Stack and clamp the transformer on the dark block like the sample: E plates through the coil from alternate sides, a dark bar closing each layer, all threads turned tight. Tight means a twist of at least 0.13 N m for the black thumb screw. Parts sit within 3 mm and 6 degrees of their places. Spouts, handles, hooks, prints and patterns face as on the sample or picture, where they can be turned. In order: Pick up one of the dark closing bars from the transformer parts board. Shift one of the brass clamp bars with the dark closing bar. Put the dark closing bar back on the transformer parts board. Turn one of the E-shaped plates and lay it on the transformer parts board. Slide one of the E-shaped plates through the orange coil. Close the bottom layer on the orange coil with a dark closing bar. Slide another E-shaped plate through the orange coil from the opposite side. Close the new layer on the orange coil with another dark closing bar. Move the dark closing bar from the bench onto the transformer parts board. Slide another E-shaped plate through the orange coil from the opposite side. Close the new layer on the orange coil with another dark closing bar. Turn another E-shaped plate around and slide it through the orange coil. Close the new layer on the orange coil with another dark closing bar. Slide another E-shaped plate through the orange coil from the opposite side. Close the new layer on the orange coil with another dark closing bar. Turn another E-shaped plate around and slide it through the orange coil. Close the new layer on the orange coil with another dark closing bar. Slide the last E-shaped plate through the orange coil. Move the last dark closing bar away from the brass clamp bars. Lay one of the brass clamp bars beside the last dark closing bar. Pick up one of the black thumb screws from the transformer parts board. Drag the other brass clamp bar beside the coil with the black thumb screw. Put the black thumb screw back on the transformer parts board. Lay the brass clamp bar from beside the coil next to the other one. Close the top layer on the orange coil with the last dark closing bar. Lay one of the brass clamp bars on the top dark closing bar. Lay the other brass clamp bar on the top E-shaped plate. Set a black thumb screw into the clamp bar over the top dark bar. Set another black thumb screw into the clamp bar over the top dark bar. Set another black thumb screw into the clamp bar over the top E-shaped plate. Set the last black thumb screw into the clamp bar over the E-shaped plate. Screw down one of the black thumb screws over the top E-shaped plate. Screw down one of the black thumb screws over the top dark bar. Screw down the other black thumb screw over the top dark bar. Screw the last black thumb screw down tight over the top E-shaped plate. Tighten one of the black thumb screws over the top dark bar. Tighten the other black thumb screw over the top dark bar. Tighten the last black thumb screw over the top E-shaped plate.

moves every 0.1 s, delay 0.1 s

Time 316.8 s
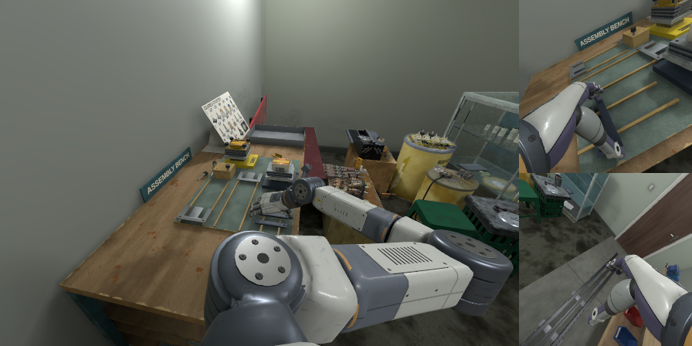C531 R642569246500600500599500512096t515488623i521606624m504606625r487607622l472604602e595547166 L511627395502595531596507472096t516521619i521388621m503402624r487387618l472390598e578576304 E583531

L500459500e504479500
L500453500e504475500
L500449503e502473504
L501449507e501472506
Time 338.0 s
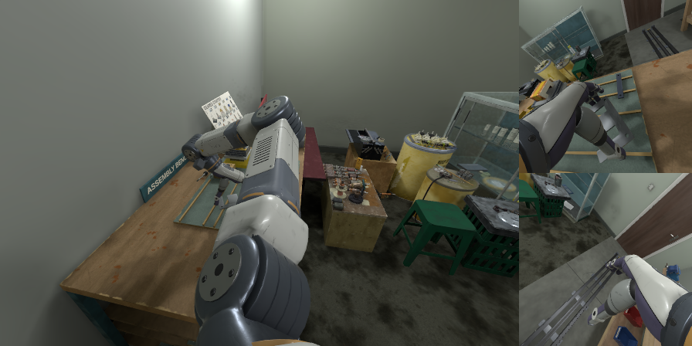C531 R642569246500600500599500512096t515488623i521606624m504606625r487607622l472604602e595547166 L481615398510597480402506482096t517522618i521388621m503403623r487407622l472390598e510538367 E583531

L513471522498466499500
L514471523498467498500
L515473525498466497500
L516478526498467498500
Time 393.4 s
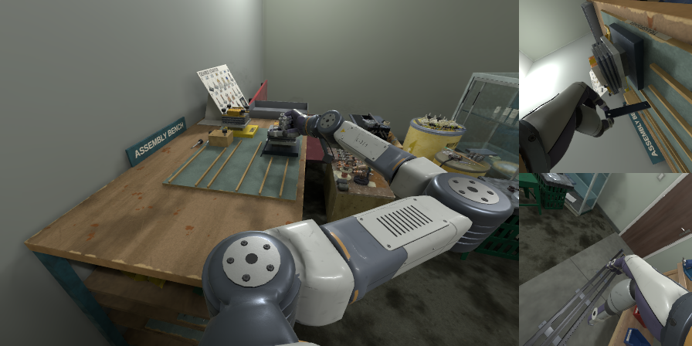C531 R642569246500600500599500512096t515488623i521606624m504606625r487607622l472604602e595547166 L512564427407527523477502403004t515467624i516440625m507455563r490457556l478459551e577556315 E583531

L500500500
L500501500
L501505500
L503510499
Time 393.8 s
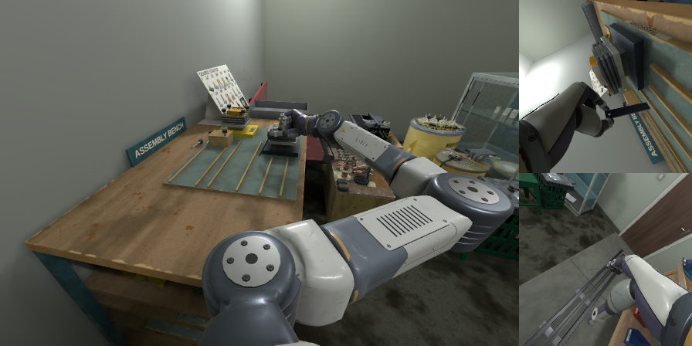C531 R642569246500600500599500512096t515488623i521606624m504606625r487607622l472604602e595547166 L512565427407527523477502403004t515467624i516440625m507455563r490457556l478459551e577556316 E583531

L507513499
L512513498
L518513496
L521513495
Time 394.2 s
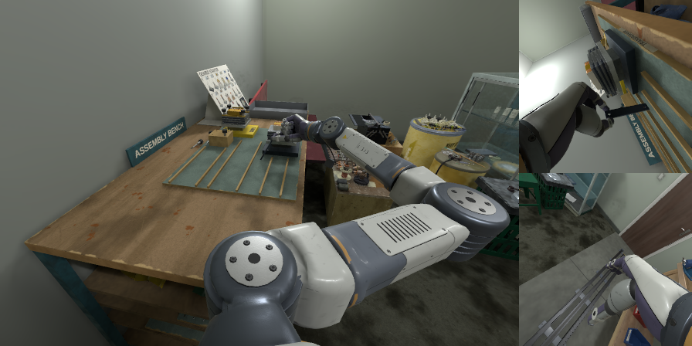C531 R642569246500600500599500512096t515488623i521606624m504606625r487607622l472604602e595547166 L514569426407527523477502403004t515467624i516440625m507455563r490457556l478459551e578561314 E583531

L522517495
L523521496e500520492
L522525496
L519526496
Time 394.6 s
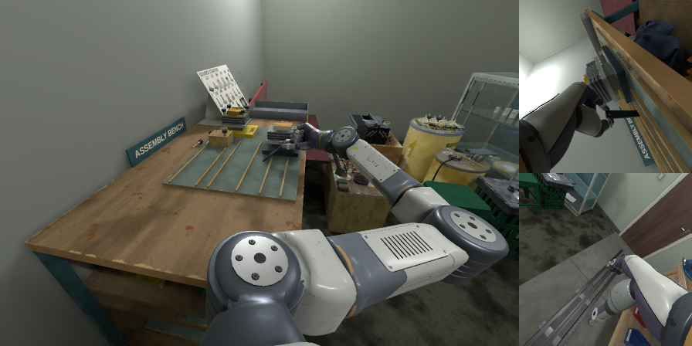C531 R642569246500600500599500512096t515488623i521606624m504606625r487607622l472604602e595547166 L524576424407527523477502403004t515467624i516440625m507455563r490457556l478459551e578570310 E583531

L514523496
L511520498
L507517499
L503515499
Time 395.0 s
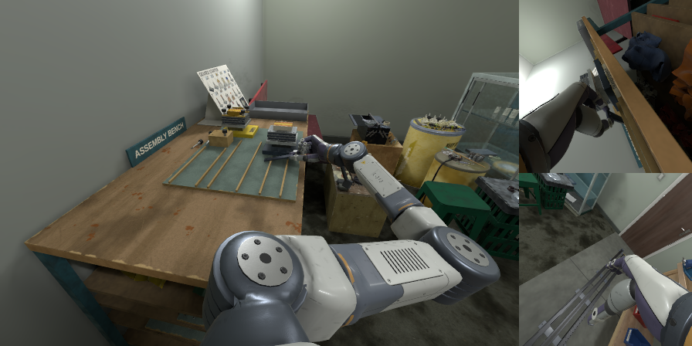C531 R642569246500600500599500512096t515488623i521606624m504606625r487607622l472604602e595547166 L530586423406527523477502403004t515467624i516440625m507455563r490457556l478459551e577579307 E583531

L500510499
L500505500
L500502500
hold
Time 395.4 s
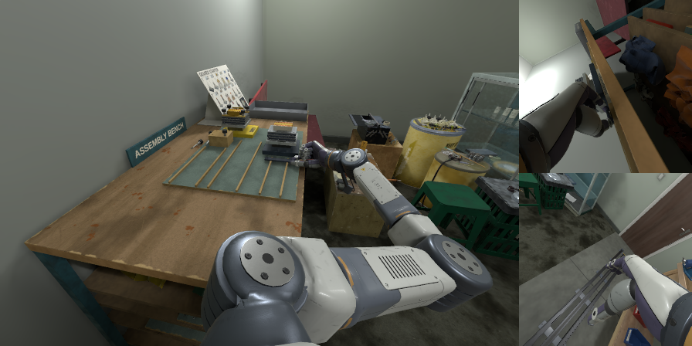C531 R642569246500600500599500512096t515488623i521606624m504606625r487607622l472604602e595547166 L531591423407527523477502403004t515467624i516440625m507455563r490457556l478459551e576582307 E583531

hold
Lt501486496i502513496
Lt501500500i500501500
Lt500502500i500498500
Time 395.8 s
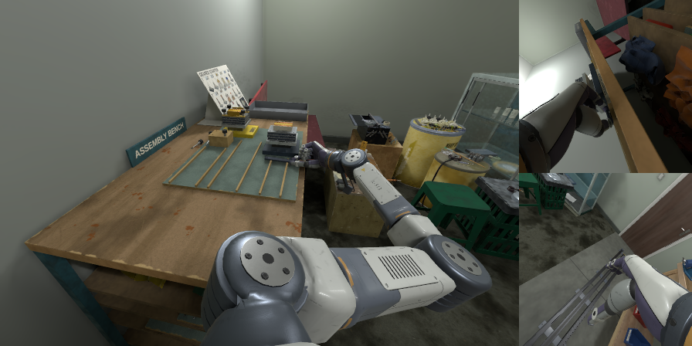C531 R642569246500600500599500512096t515488623i521606624m504606625r487607622l472604602e595547166 L531591423407527523477502403004t514467624i516440625m507455563r490457556l478459551e576582307 E583531

Lt501504500i500497500
hold
Lt500502500
Lt500502500i500499500m500501504r500500503l500500502
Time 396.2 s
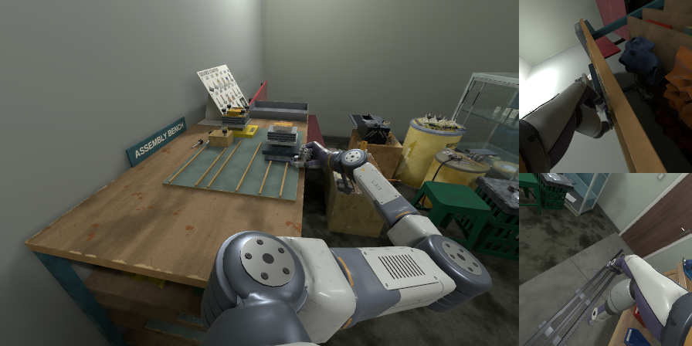C531 R642569246500600500599500512096t515488623i521606624m504606625r487607622l472604602e595547166 L531591423407527523477502403010t515471624i515436625m507455563r490457556l478459551e576582307 E583531

Li500499500r500501504l500501503
Lm499501508r500502507l501502506
Lm499500505
Li499499500r500500504l500500503
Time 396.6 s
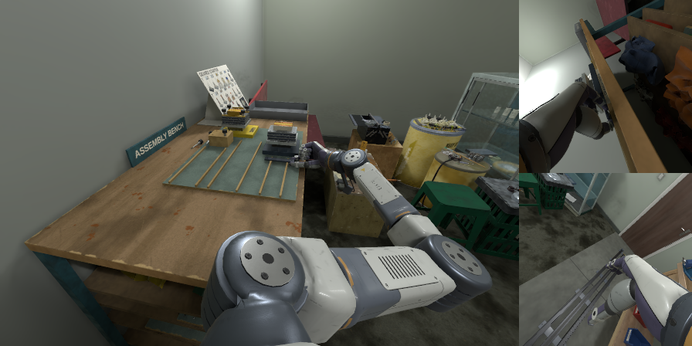C531 R642569246500600500599500512096t515488623i521606624m504606625r487607622l472604602e595547166 L531591423407527523477502403011t515472624i515435625m506457569r490459561l479460555e576582307 E583531

Lm500500502r500500502l500500502
Lm500500502r500500502l500500502
Lm500500502l501501502e503490501
Lm500500502r500500502l500500501e506480500
Lm500500502l500500501e507474500
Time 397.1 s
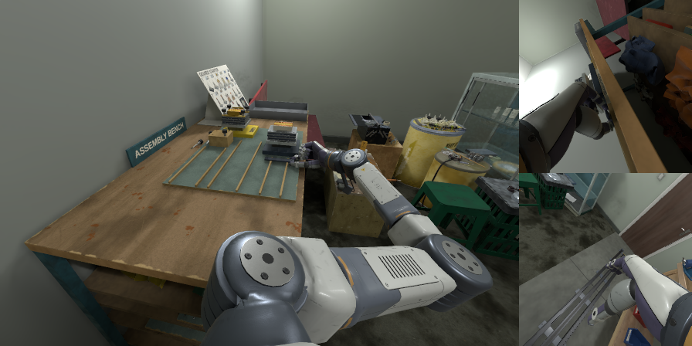C531 R642569246500600500599500512096t515488623i521606624m504606625r487607622l472604602e595547166 L531591423406527523477502403012t515472624i515434625m506457572r490459565l479461559e576581307 E583531

L500500500m500500502e505477501
Le504478501
Le503478502
Le502478504
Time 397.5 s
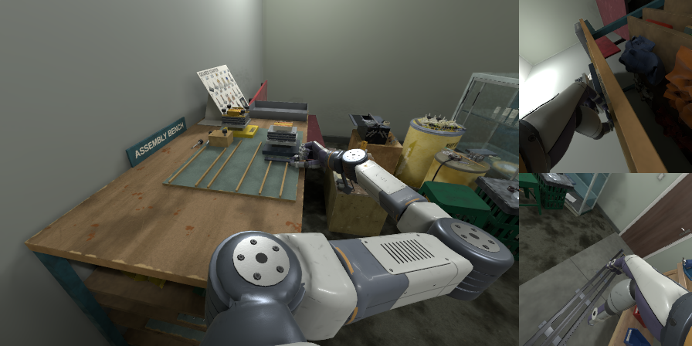C531 R642569246500600500599500512096t515488623i521606624m504606625r487607622l472604602e595547166 L531591423407527523477502403012t515472624i515434625m506457574r490459566l478461560e579571307 E583531

hold
hold
hold
hold
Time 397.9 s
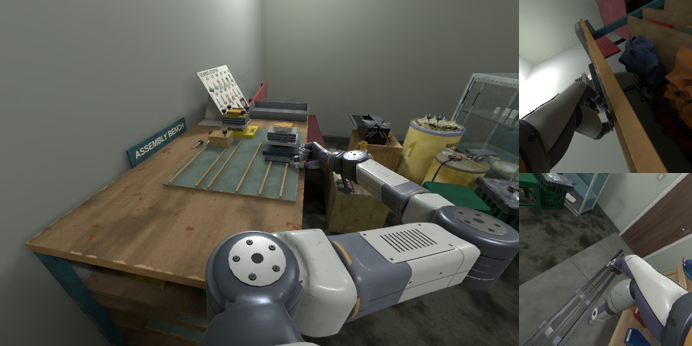C531 R642569246500600500599500512096t515488623i521606624m504606625r487607622l472604602e595547166 L531591423407527523477502403012t515472624i515434625m506457574r490459566l478461560e579566308 E583531

L506492499t500498500i500504500
L511483498500501500500t501497500i501505499e502495496
L511470501500503499500t501488497i502513496m500500498r500500498l501500498e502492496
L506460505500505499500t501498500i501504499m500499500r500501500l501500500e501488499
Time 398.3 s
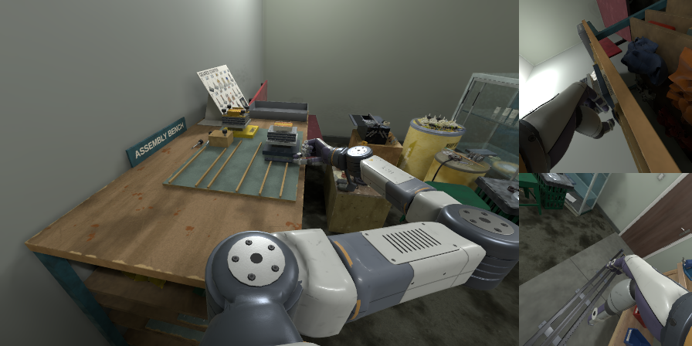C531 R642569246500600500599500512096t515488623i521606624m504606625r487607622l472604602e595546166 L534586422407528524476502403008t515470624i515438625m506457574r490459566l478461560e580564307 E583531

L502452510501507499500t501490497i502510497m500500498r500500498l500500498e501478502
L500451515501508499500t500502501i500497501m500500501r500500501l500500501e499475506
L500457524501508500500t501492498i501506498m500500499r500500498l500500499e495478517
L501463534501508500500t500503501i499496502m500500501r500500501l500500501e491477525
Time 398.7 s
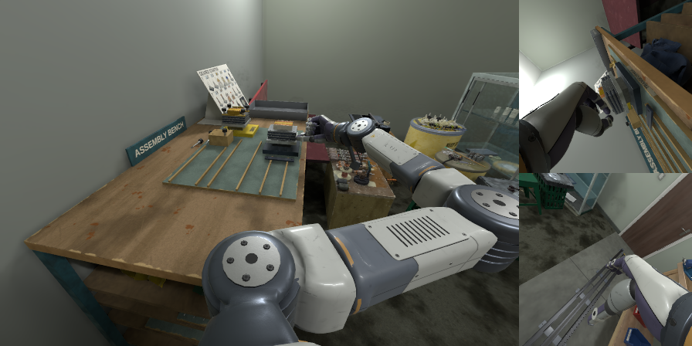C531 R642568246500600500599500512096t515488623i521606624m504606625r487607622l472604602e595547167 L535566428410529533466503406000t516463622i517444623m506457573r490460565l479461559e580556307 E583531

L500480543501508499500t499506502i498493503m500500501
L500492549501508499500
L500498553501509499500i499495501m500500501
L500500553501509499500
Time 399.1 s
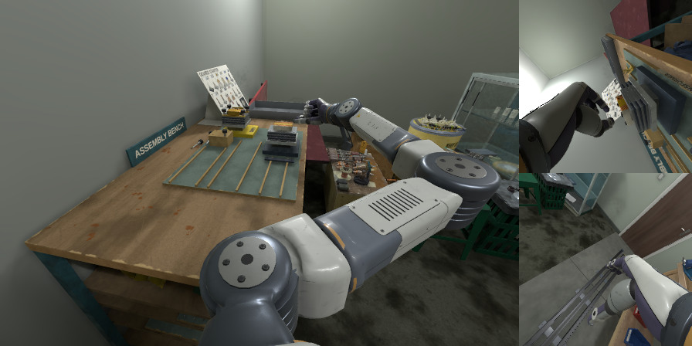C531 R642569246500600500599500512096t515488623i521606624m504606625r487607622l472604602e595547166 L535559447415529543456504410006t515468624i515438626m506457574r490460566l479461559e574549321 E583531

L500501553501509499500
L501502552501509499500e467497545
L501504553501509498500e461501545
L501508551501509498500e456509544
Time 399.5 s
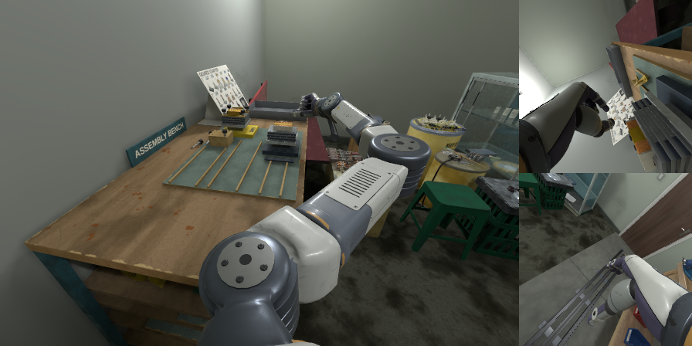C531 R642569246500600500599500512096t515488623i521606624m504606625r487607622l472604602e595547166 L536559469421530553446506416007t515469625i515438625m506456574r490460566l479461559e563548339 E583531

L500520543501508499500e457517539
L500532533501508499500
L501537523501508498500
L501535515501507498500
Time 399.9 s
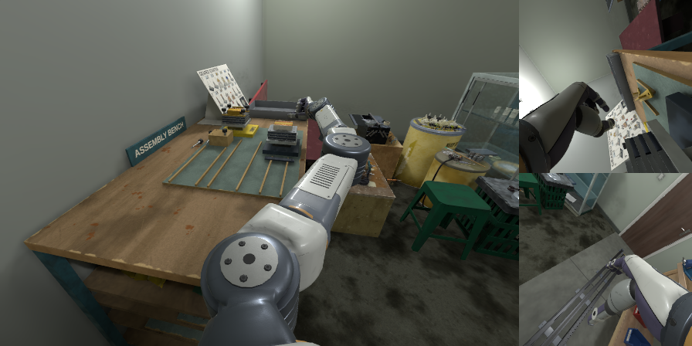C531 R642568246500600500599500512096t515488623i521606624m504606625r487607622l472604602e595546166 L536568486427530562437508422007t515469625i515438625m506456574r490460566l479461559e545554355 E583531

L500530509501505499500
L500525506500504499500
L500518504
L500511502500501500500
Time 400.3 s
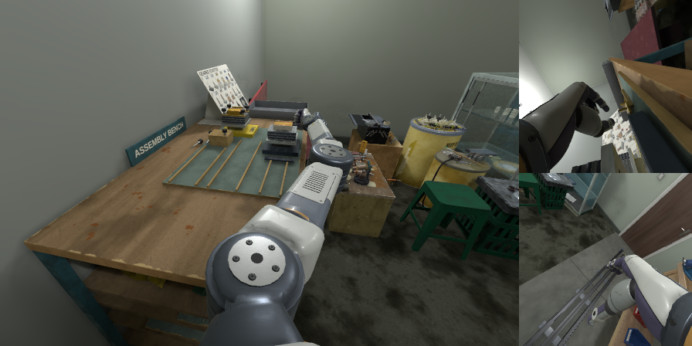C531 R642568246500600500599500512096t515488623i521606624m504606625r487607622l472604602e595546166 L536580490432531567432509427007t515469625i515438625m506456574r490460566l479461559e539562359 E583531

L500506501
L500503500
L500501500
hold
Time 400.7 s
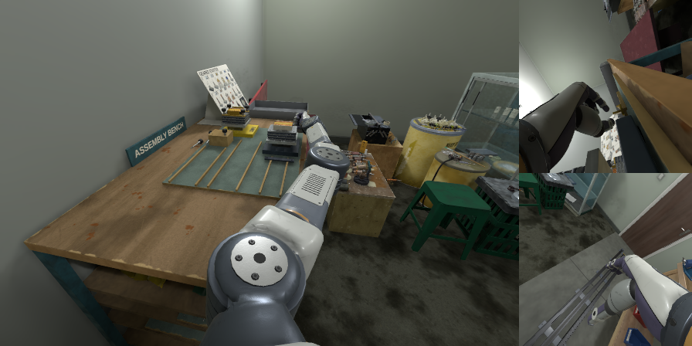C531 R642568246500600500599500512096t515488623i521606624m504606625r487607622l472604602e595546166 L536582490432531567432509427007t515469625i515438625m506456574r490460566l479461559e538564360 E583531

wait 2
L499505500
L499509501
L499510501
L499508501
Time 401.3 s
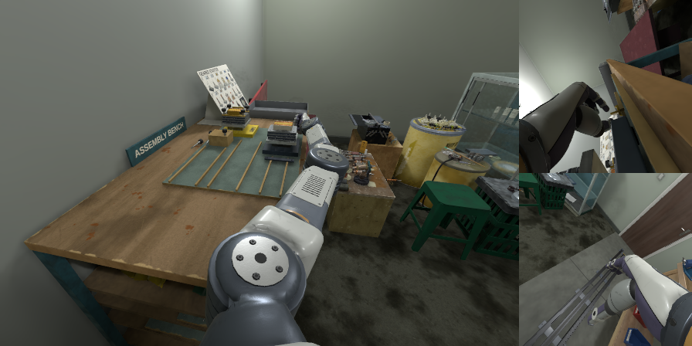C531 R642568246500600500599500512096t515488623i521606624m504606625r487607622l472604602e595546167 L536584490432531567432509427007t515469625i515438625m506456574r490460566l479461559e537565360 E583531

L500505500
L500503500
hold
hold
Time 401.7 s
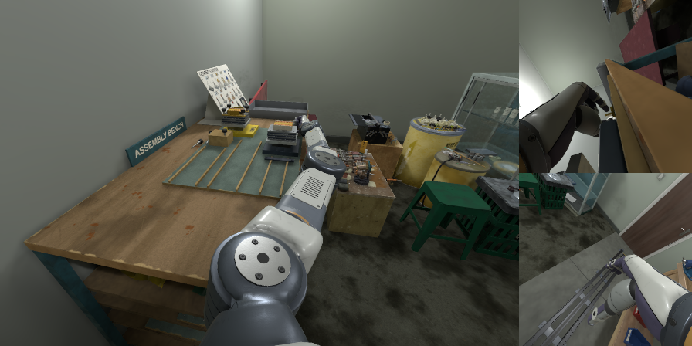C531 R642568246500600500599500512096t515488623i521606624m504606625r487607622l472604602e595546166 L536587490432531567432509427007t515469625i515438625m506456574r490460566l479461559e536567360 E583531

hold
Lt500494500i500505500
hold
Lt500494500i501505500
Lt500495500i501506500
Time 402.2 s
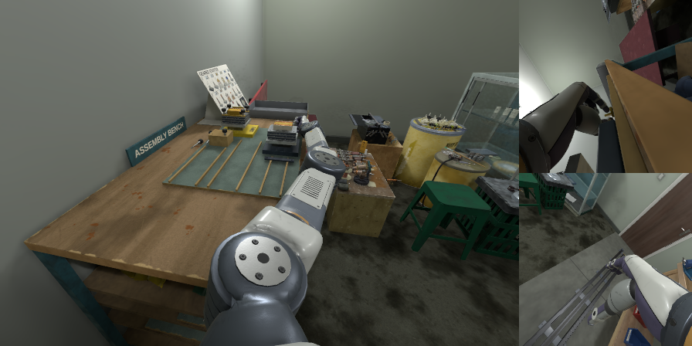C531 R642568246500600500599500512096t515488623i521606624m504606625r487607622l472604602e595546166 L536587490432531567432509427002t515465625i516441626m506456574r490460566l479461559e536567361 E583531

Lt500495500i501505500
Lt500495500i501506500
Lt501494498i501506498
Lt501486494i502514494m500500497r500500498l500500498
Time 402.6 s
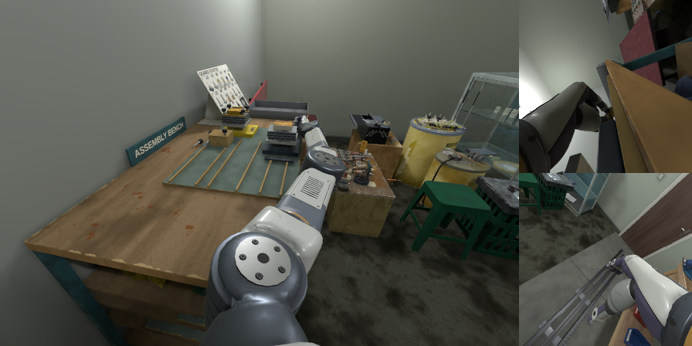C531 R642568246500600500599500512096t515488623i521606624m504606625r487607622l472604602e595546166 L536587490432531567432509427000t515462625i516445626m506456574r490460566l479461559e536567361 E583531

Lt503478490i504521489r500500497
Lt503478490i504522489m500500497l501500497
Li504522490m500500497r500500497
Lm500500497r500500497l501499498
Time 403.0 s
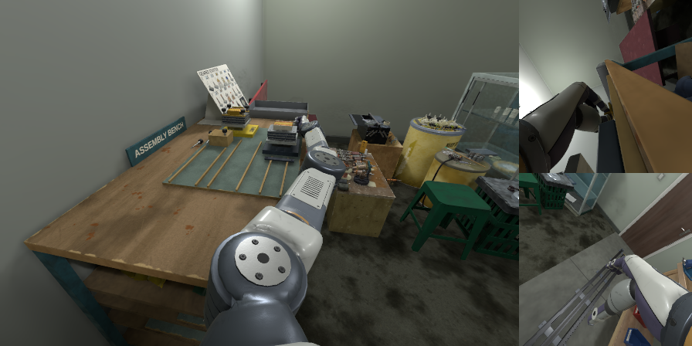C531 R642568246500600500599500512096t515488623i521606624m504606625r487607622l472604602e595546166 L536587490432531567432509427000t515459624i516446625m506456571r490460563l479461557e536567360 E583531

Lm500500497l501499498
Li504523489m500500497r500500497l500500498
Lm500500497l500500498
L500499500
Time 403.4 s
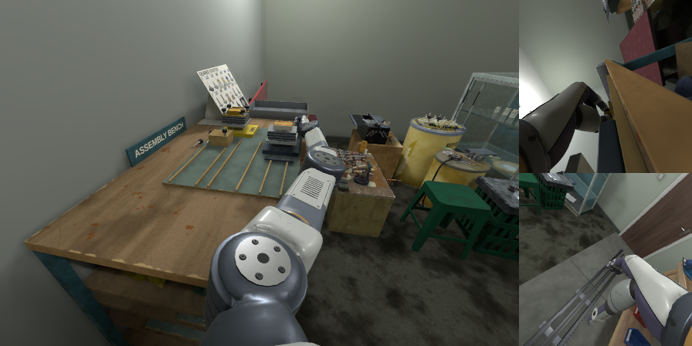C531 R642568246500600500599500512096t515488623i521606624m504606625r487607622l472604602e595546167 L536587490432531567432509427000t515459624i517446626m506456568r491460560l479460555e536567361 E583531

L500496500m500500497r499499498l500499498
L500492500
L500489500
L500485500m500499498r500499498l500499499
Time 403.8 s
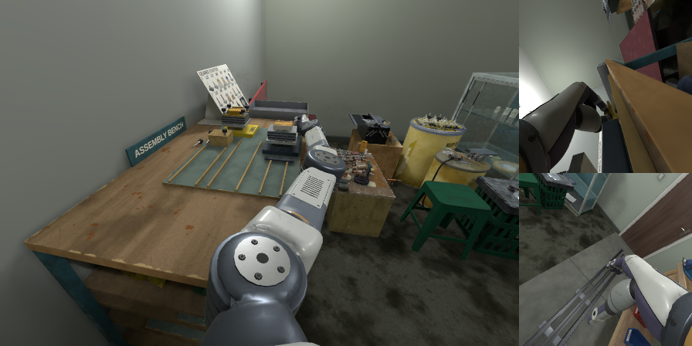C531 R642568246500600500599500512096t515488623i521606624m504606625r487607622l472604602e595546166 L536585490432531567432509427000t515459624i516446626m506456564r490459558l479459552e536566360 E583531

L500480500501500500500
L500474499
L499469499
Re500500499 L499465498e504472498
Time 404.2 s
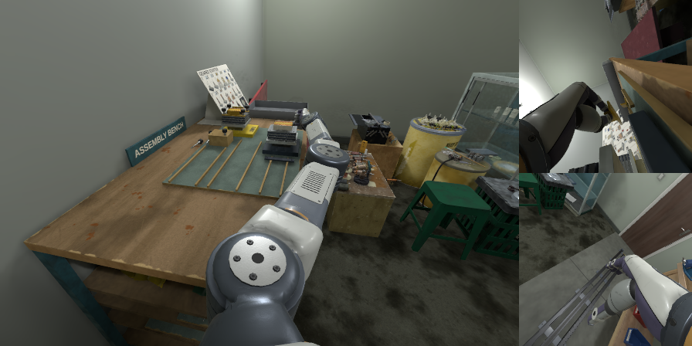C531 R642568246500600500599500512096t515488623i521606624m504606625r487607622l472604602e595546166 L536577490432530567432510427000t515459624i516446626m506455563r490458556l478458551e538561360 E583531

L498462498e503470498
L498464497
L498470497
L499480498
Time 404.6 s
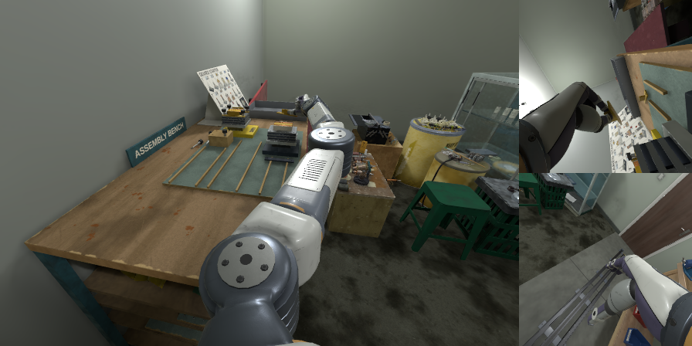C531 R642569246500600500599500512096t515488623i521606624m504606625r487607622l472604602e595546166 L535563490433531567432510427000t515459624i516446626m506455563r490458556l478458551e539550359 E583531

hold
L500498500
hold
hold
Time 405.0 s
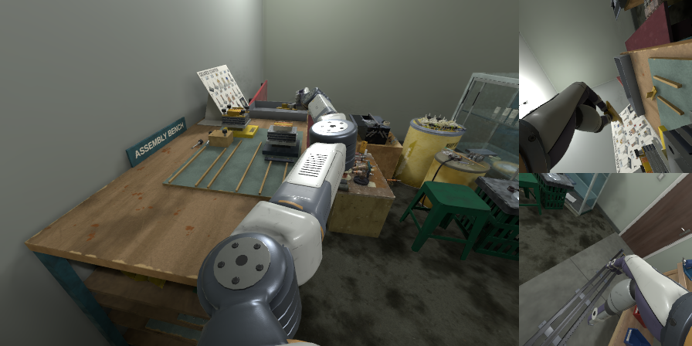C531 R642569246500600500599500512096t515488623i521606624m504606625r487607622l472604602e595546166 L535558489432531567432510427000t515459624i516446625m506455563r490458556l478458551e539547358 E583531

L498495489500499500500
L496491477500498500500
L495492463500495500500
L493496453500492500500
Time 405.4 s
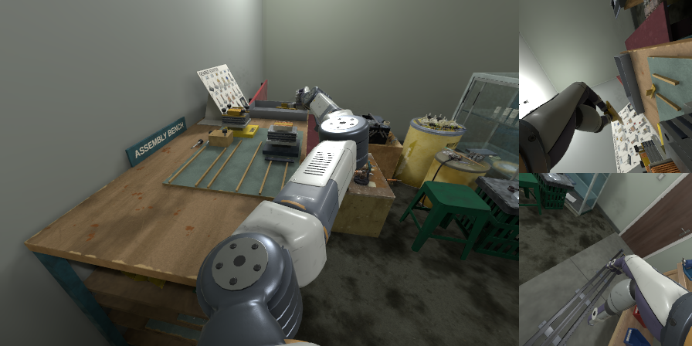C531 R642569246500600500599500512096t515488623i521606624m504606625r487607622l472604602e595546166 L534556485432530566433510426000t515459624i516446625m506455563r490458556l478458551e546542353 E583531

L492499449500491500500
L491500449500491500500
L491500448500491500500
L491499448500490500500
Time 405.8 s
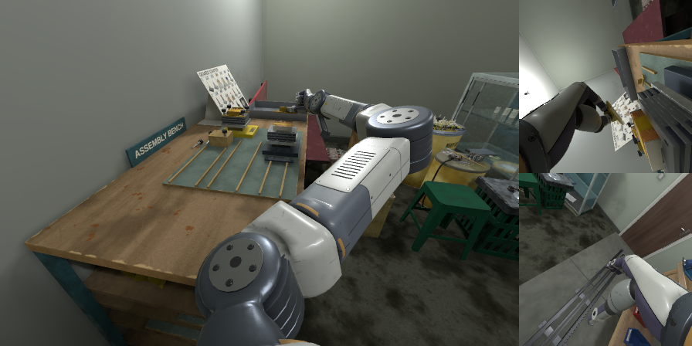C531 R642569246500600500599500512096t515488623i521606624m504606625r487607622l472604602e595546166 L530556465425530559441510420000t515459624i516446625m506455563r490458556l478458551e562535336 E583531

L491499448500490500500
L491501449500490500500
L491507450500490500500e521515462
L492515453500490500500e519524465
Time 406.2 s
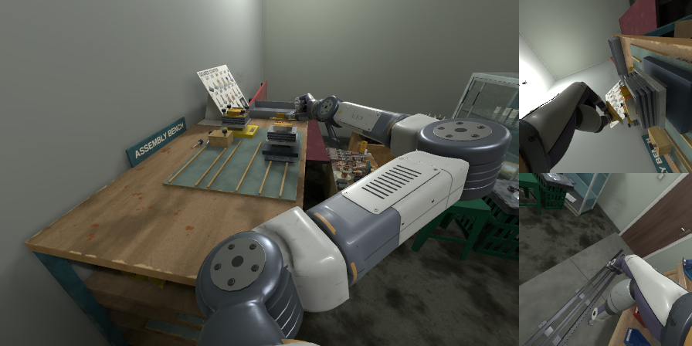C531 R642569246500600500599500512096t515488623i521606624m504606625r487607622l472604602e595546166 L526556443418530549452510413000t515459624i516446625m506455563r490458556l478458551e573536319 E583531

L493525457500490500500e517537470
L494533462501491500500e515548472
L494537466501491500500
L495536469500491500500
